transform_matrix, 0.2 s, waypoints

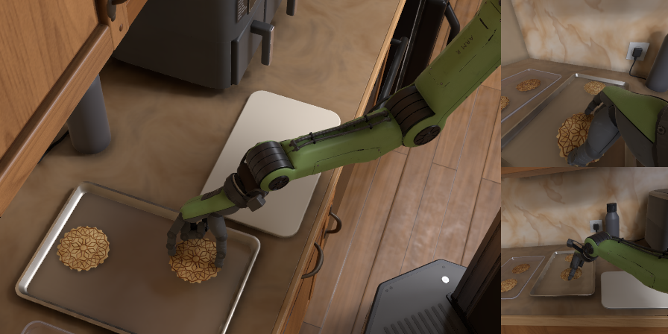R 679 -164 971, 33 42 -85, 78 -62 0, 51, tips 15 2 125, 15 90 125, 6 45 63, -10 42 56. Camera 891 469 2169, -26 -52 -81, -91 41 3
matrix: 0.530 0.781 0.330 0.679 0.659 -0.624 0.420 -0.164 0.534 -0.005 -0.845 0.971; gripper: 0.051; thumb: 0.015 0.002 0.125; index: 0.015 0.090 0.125; middle: 0.006 0.045 0.063; ring: -0.010 0.042 0.056

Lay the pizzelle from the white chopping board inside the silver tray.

matrix: 0.506 0.802 0.316 0.700 0.681 -0.597 0.424 -0.152 0.528 0.001 -0.849 0.956; gripper: 0.036; thumb: 0.015 0.012 0.125; index: 0.015 0.080 0.125; ring: -0.010 0.041 0.057
